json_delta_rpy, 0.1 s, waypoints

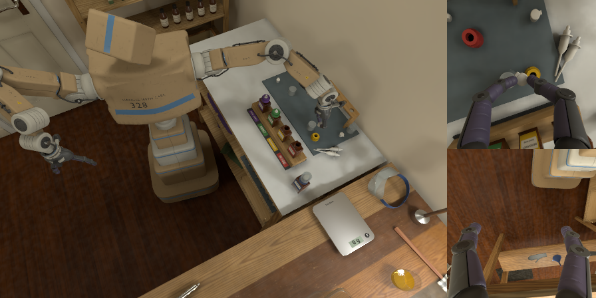R 301 -363 185, 0 0 -100, 0 100 0, 126, tips 0 -74 146, 0 74 147. L 318 740 103, 6 21 -98, 99 -11 4, 14, tips 0 16 145, 0 -14 146. Base. Camera 823 144 1145, -42 10 -90, 25 97 -1

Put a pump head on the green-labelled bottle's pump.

{"right": {"position": {"x": 0.3, "y": 0.3, "z": 0.1}, "rotation": {"roll": 0.1, "pitch": -0.1, "yaw": 0.0}}, "left": {"position": {"x": -12.7, "y": -29.4, "z": 31.9}, "rotation": {"roll": -6.8, "pitch": -1.0, "yaw": 30.9}, "grip": 0.00, "thumb": {"thumb_x": 0.0, "thumb_y": -12.6, "thumb_z": -4.9}, "index": {"index_x": 0.0, "index_y": 17.0, "index_z": -7.2}}, "base": {"forward": 0.1, "left": 0.1, "turn_left": 0.0}}
